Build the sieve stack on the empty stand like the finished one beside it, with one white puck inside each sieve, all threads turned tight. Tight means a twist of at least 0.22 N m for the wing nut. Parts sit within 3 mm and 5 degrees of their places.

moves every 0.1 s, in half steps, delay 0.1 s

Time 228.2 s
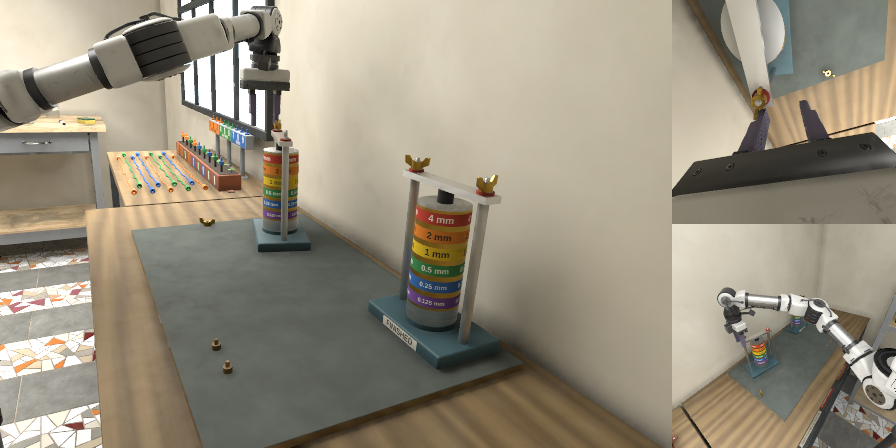C518 R461536544500600500406500465043e426497463

R536500464500484500500
R527500450500484500500
R509500446500484500500
R492502452500482500500
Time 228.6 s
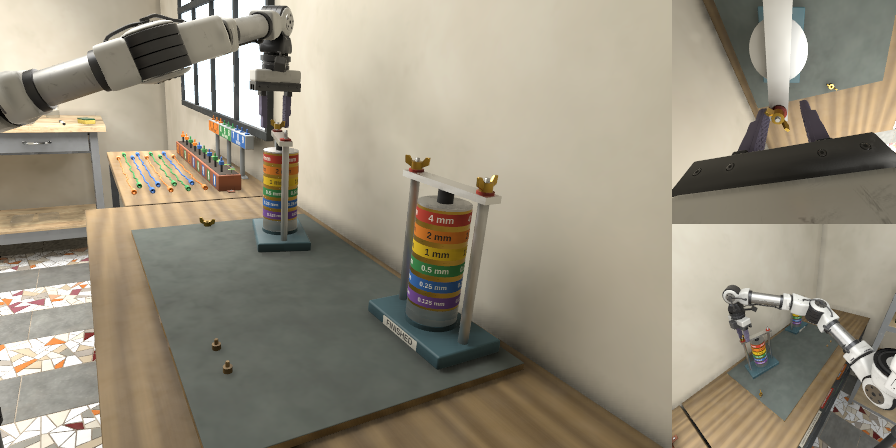C518 R467537537500600500411500455044e427498460

R475502470500482500500
R464500487500484500500
R459500508500484500500
R463500527500484500500
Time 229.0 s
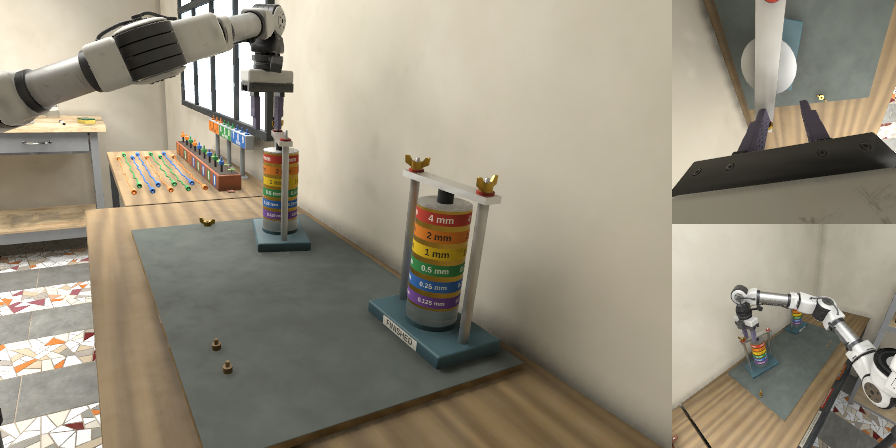C518 R462537531500600500417500444044e427498451

R475500540500482500500
R490500545499482502500
R512500538500482500500
R531500526500482500500
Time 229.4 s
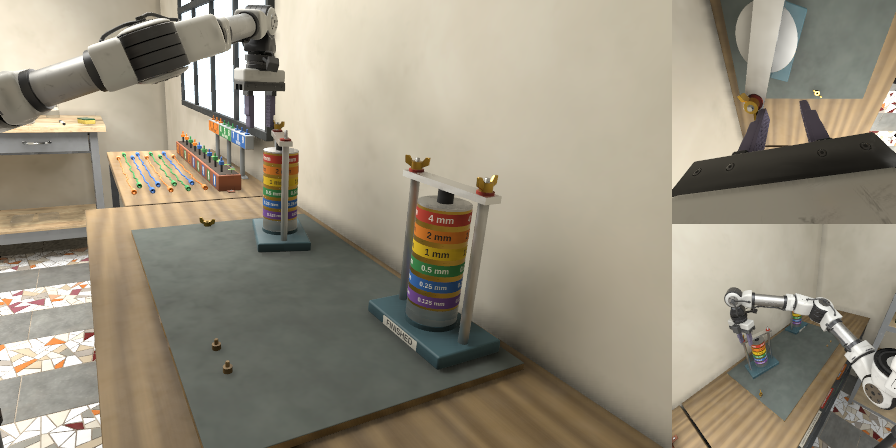C518 R458537539500600500424500434043e427498456

R545500506500482500500
R549500488500484500500
R544500471501484498500
R537500458501484498500
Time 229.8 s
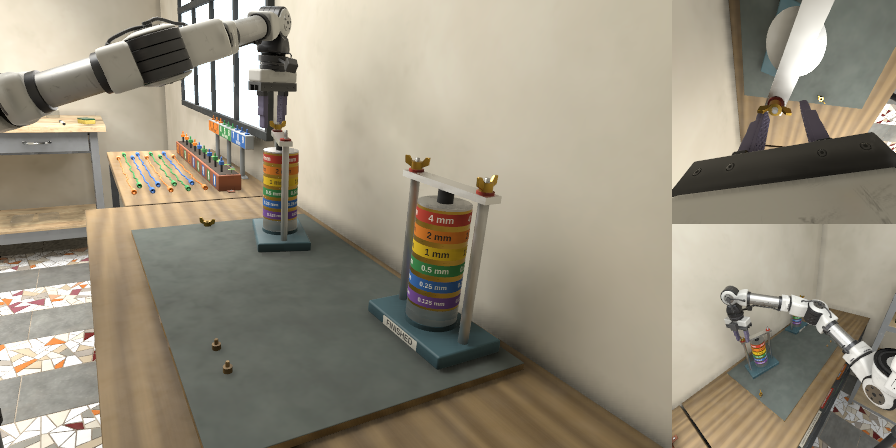C518 R465537540499600500432499426043e427500462

R518500451500484500500
R497502456500484500500
R477502470500484500500
R463500484500484500500
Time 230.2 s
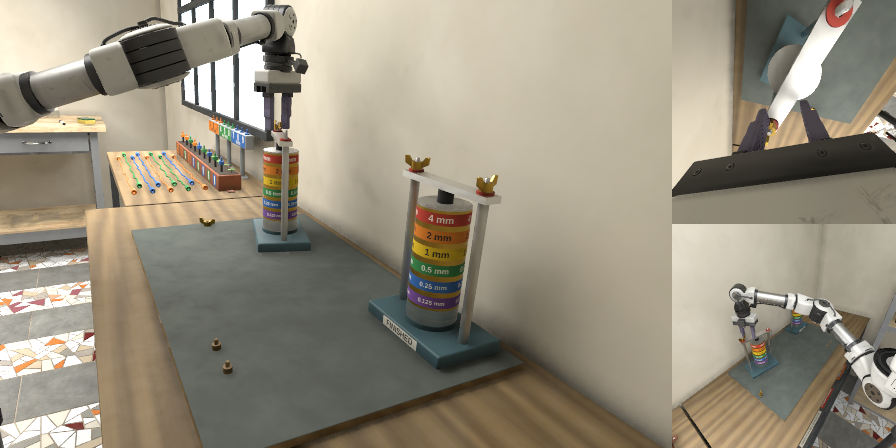C518 R469537531500600500442500418044e428500455

R456500503500482500500
R459500519500482500500
R471500534499482502500
R485500541499482502500
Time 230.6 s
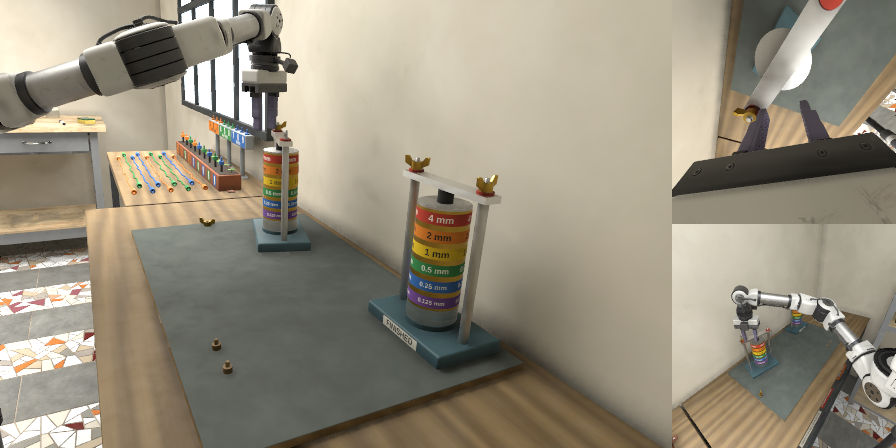C518 R462537531500600500451500413044e428500450

R510500538500482500500
R530502530500484500500
R544500514500490500500
R548500503500496500487
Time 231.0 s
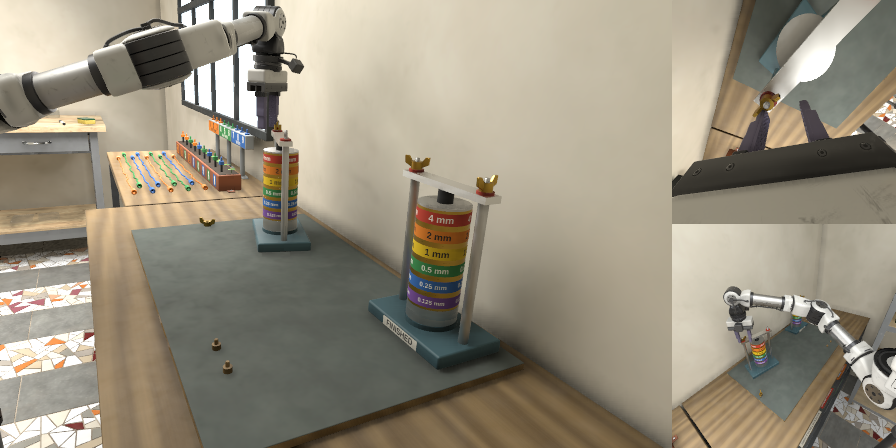C518 R464537539499600500463500407043e428501458

R533500503501500498500
R512502513
hold
R498500506
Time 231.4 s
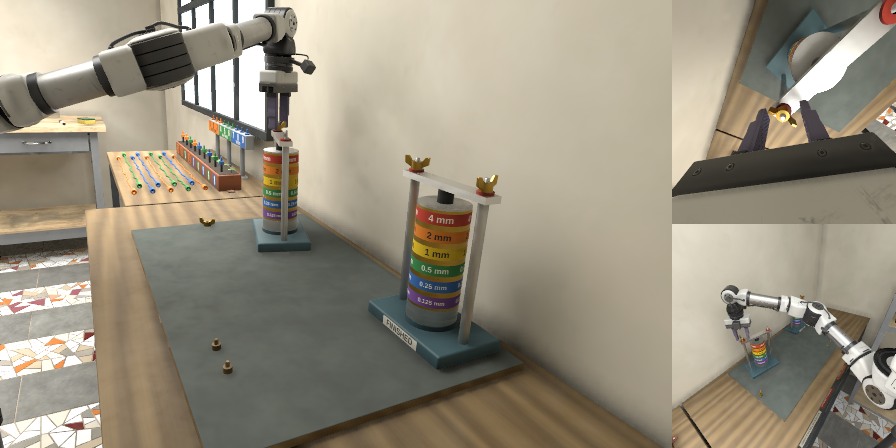C518 R469537540500600500464500407038e427501463

hold
R500500500500500500470
hold
hold
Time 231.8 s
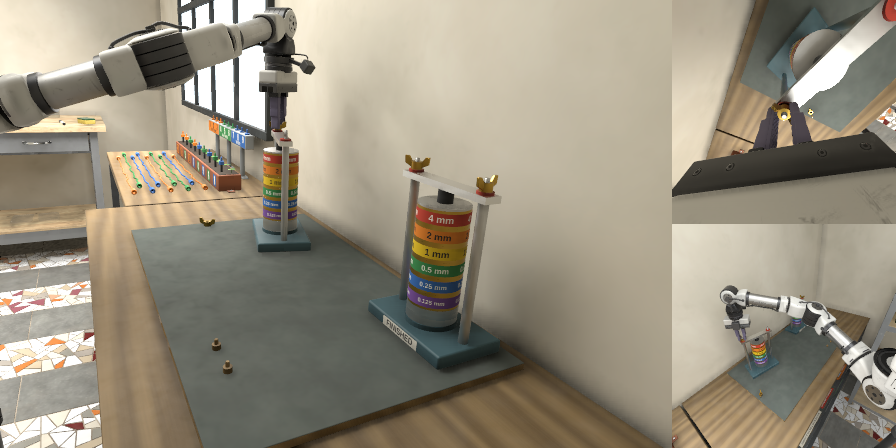C518 R469537540500600500464500407017e427501464

hold
hold
hold
R500500500502530501500
R500500500502558501500
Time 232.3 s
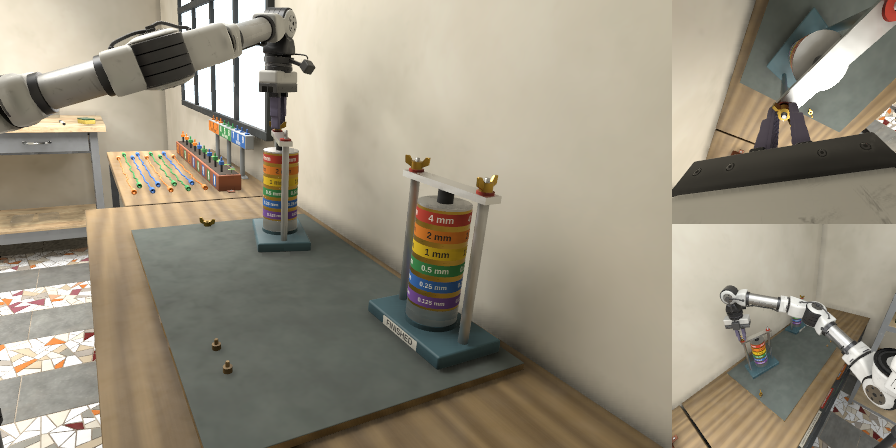C518 R469537540500600500463500407016e427501464

R500500500500572500500
R499500502500572500500
R499500502500572500500
R499500502500574500500
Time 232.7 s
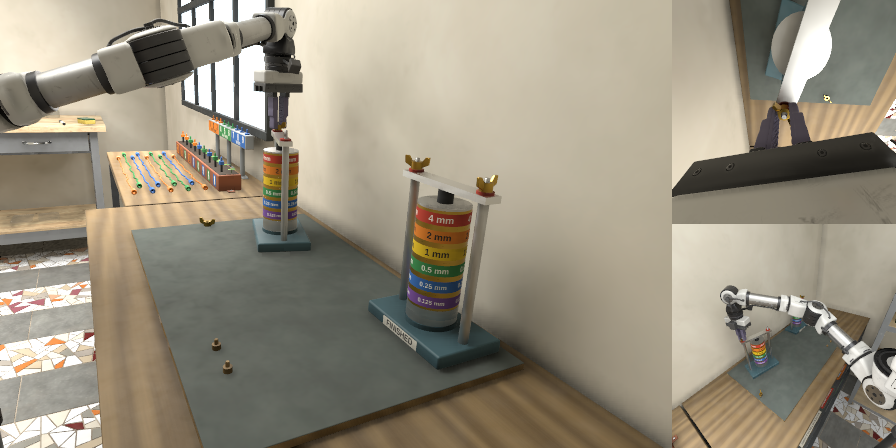C518 R469537540500600500423500436016e427500463

R499500502500574500500
R499500502500572500500
R501500503500568500500
R501500503502566501500
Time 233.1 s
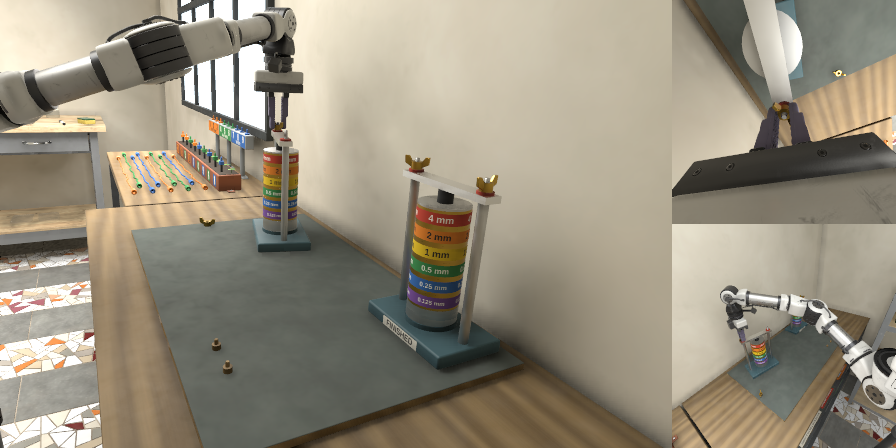C518 R469537540500600500402500483016e426499463

R501500503502564501500
R501500503500560500500
R501500503500540500500
hold
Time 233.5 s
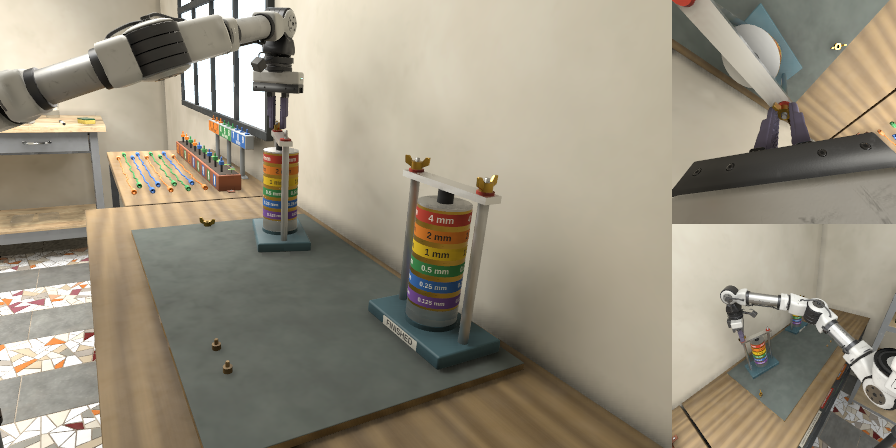C518 R468537540500600500403500524016e426498463

hold
hold
R500500500500500500500
hold
hold
hold
R500500500500500500530
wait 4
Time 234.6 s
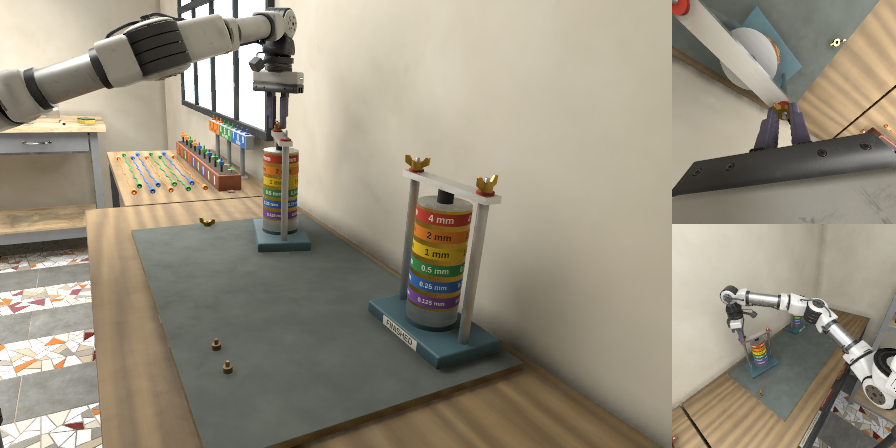C518 R468537540500600500404500527016e426497463

hold
hold
hold
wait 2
R501484503500502500500
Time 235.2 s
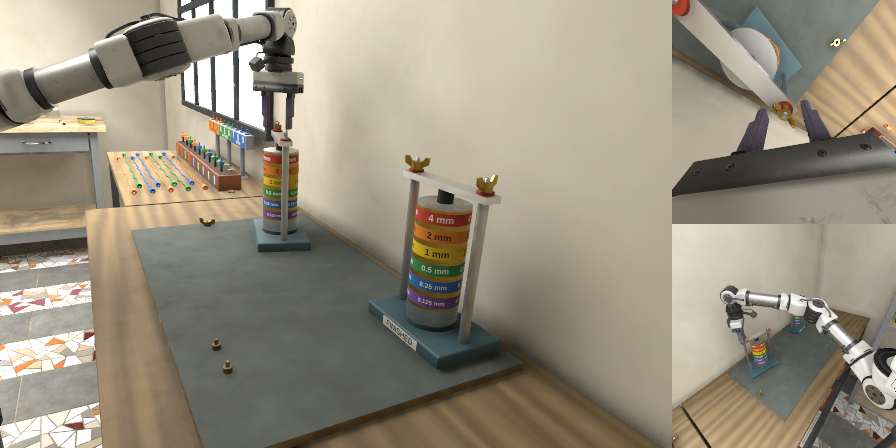C518 R468537540500600500404500527046e426497463

R501466503
R496456499501504498500
R491462495501504498497
R479482486500510500500
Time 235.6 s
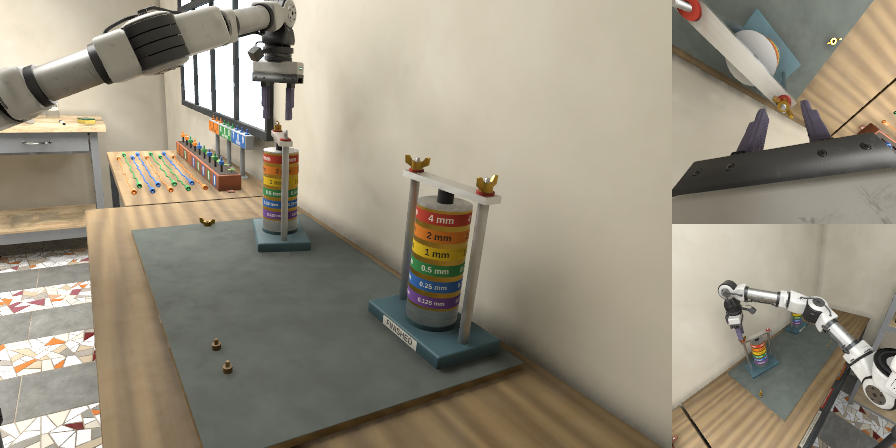C518 R468531540500600500404500529046e425495465

R464506476500516500500
R440526465500524500500
R421536459499532502494
R409540465501538503500
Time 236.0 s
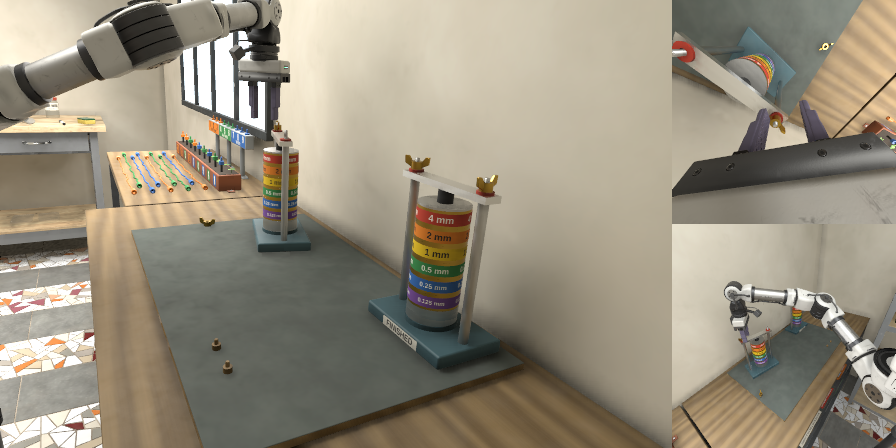C518 R459532535501600500409501541037e425493456

R404544478501540503500e500502442
R403544499499540502500e503510474
R404546518499540502500e513530500
R414554531499540502500e515532518
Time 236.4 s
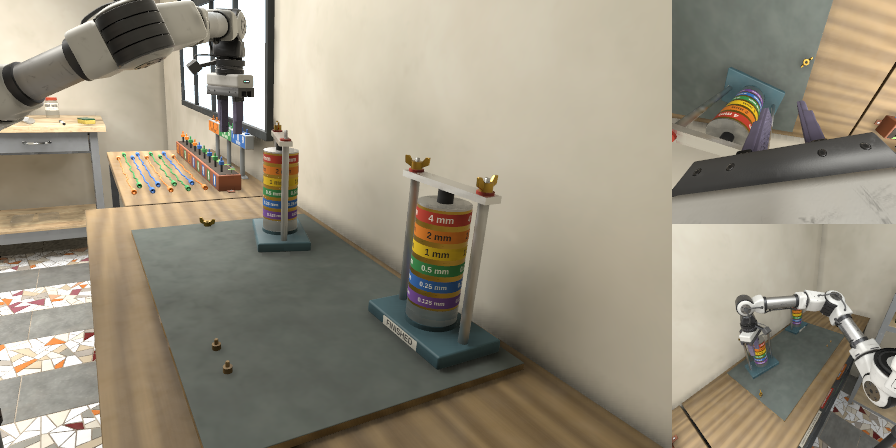C518 R440541532500600500424500565037e424493444

R428564533500540500500e511524523
R448578526500540500500
R464590517500540500500
R481602510501540503500
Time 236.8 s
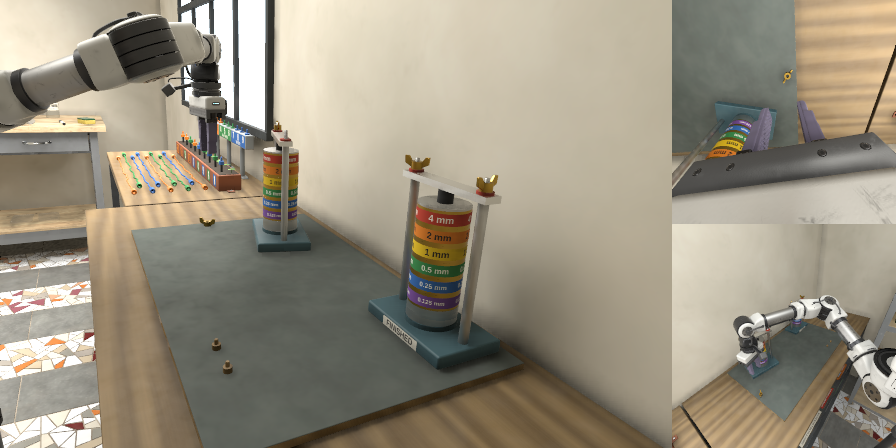C518 R426555538501600500445501584037e427498448

R492610505501540503500
R499612502500538500500
R500606500500536500500
R500582500500528500500
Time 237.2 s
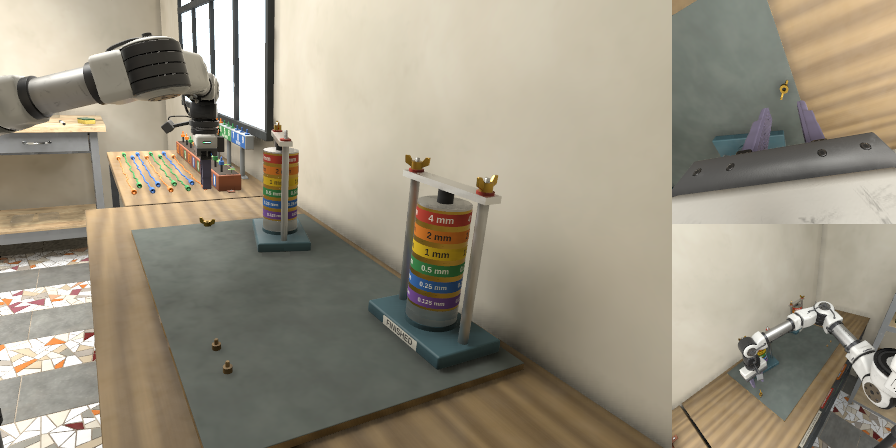C518 R425575539500600500467500595037e429505450

R501554498500518500500
R500524500501508498500
R500508500
hold
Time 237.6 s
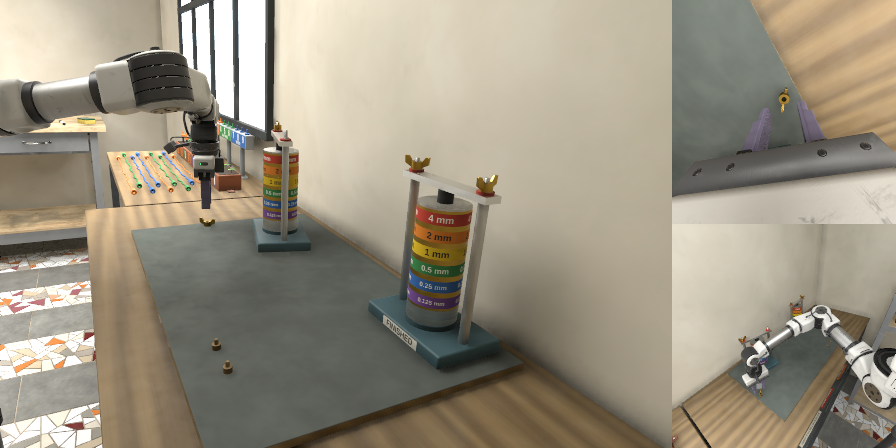C518 R424588539500600500481500598037e431510451

hold
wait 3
R502512501
R502528501
R500542500500502500500
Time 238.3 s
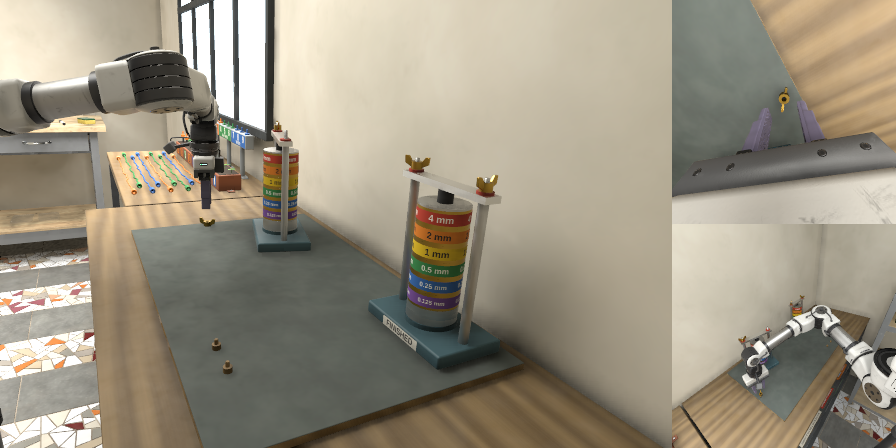C518 R425588539500600500481500598037e431510451

R497546501
R499542502
R500534500
R500520500
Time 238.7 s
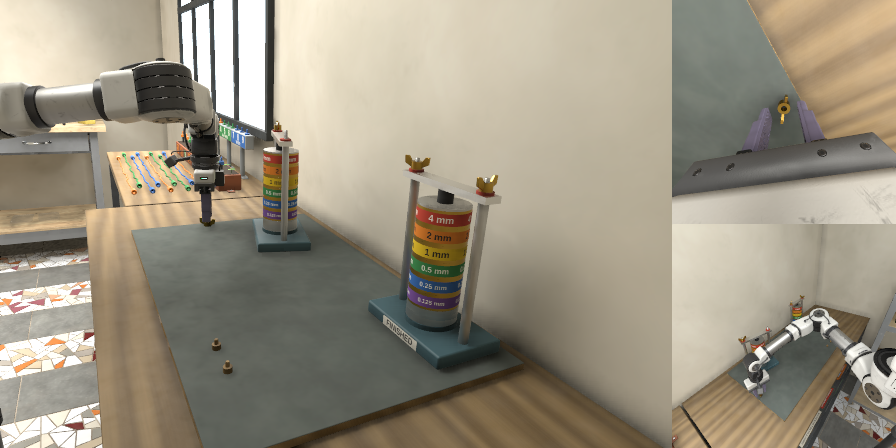C518 R424596539500600500482500598037e431515452

hold
hold
R500500500500500500463
hold
hold
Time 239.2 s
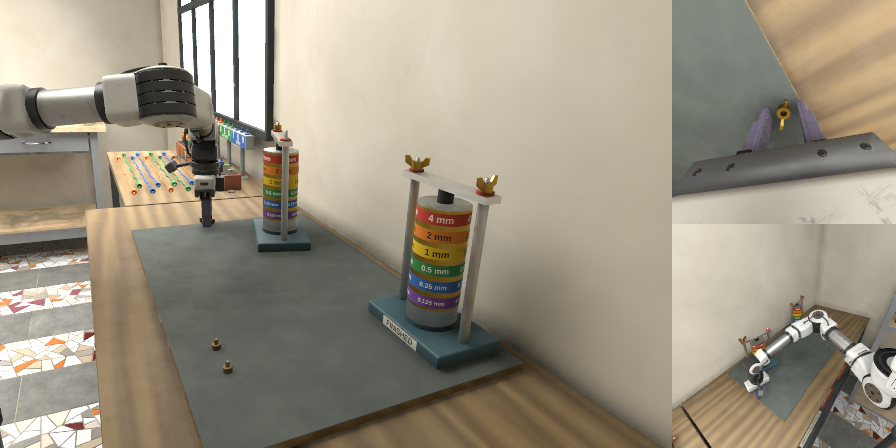C518 R424600539500600500482500598037e432516453

hold
hold
hold
hold
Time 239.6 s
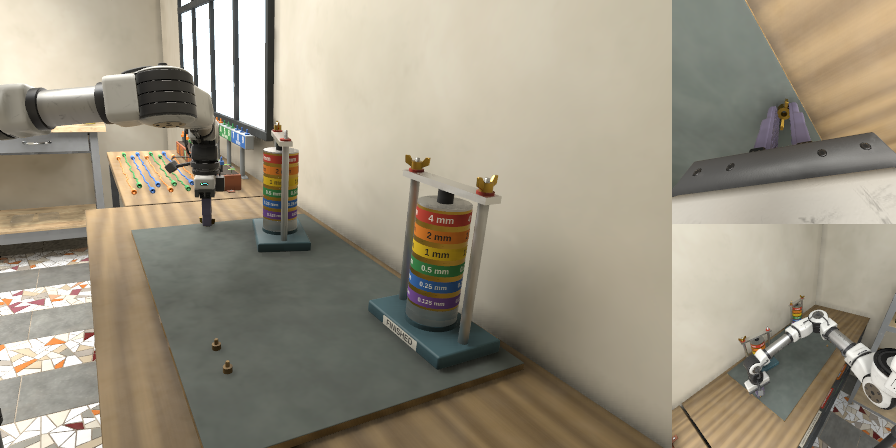C518 R425600539500600500482500598016e432516453

hold
R500482500
R500460500
R500428500
R500404500
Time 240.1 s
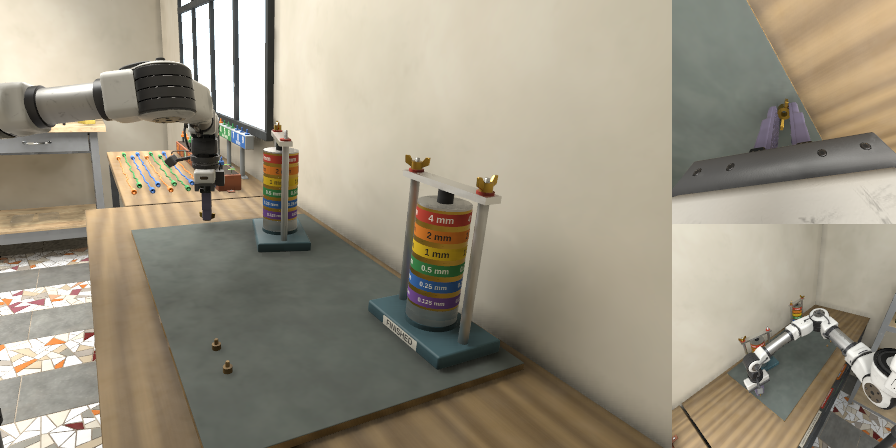C518 R425594539500600500482500598016e431514452

R500388500
R501388498
R506404496
R514424492e492474486
